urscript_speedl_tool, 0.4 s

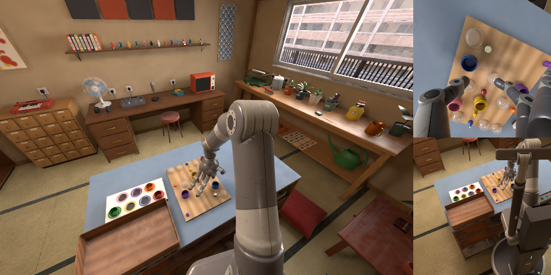R 14 752 557, -2 100 -2, -68 -3 -73, 53, tips 0 -39 176, 30 124 158, 0 37 178, -30 123 158. Base. Camera 854, 0 61 79, 100 0 0

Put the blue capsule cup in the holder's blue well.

speedl(in_tool([0.048, -0.068, 0.015, 0.00, 0.00, -0.10]), a=5)
rq_move(166)
set_thumb([0.000, 0.000, 0.000])
set_index([0.000, 0.000, 0.000])
set_middle([0.000, 0.000, 0.000])
set_ring([0.000, 0.000, 0.000])
set_base([0.000, 0.000, 0.000])
